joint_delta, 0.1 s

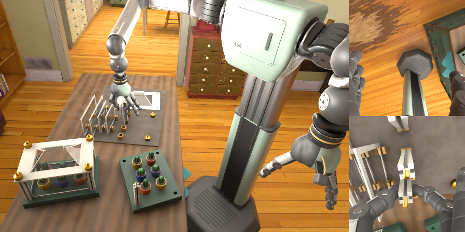R joints 95 68 -123 105 -61 -5 -5, 442 -413 129, 1 0 -100, -65 76 0, 12, tips 0 -17 144, 23 83 144, 0 12 145, -23 81 144. L joints 144 61 -140 116 -80 21 -110, 448 382 377, -1 0 -100, 40 -92 0, 126, tips 0 76 145, 23 -74 147, 0 -74 147, -23 -74 147. Torso joints 925. Base. Camera 931 440 847, -56 -56 -61, -74 67 6

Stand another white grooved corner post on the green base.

R521511510517471506507488t500513495i500505497m500479490r500500500 L500500500500500500500500 B500500500
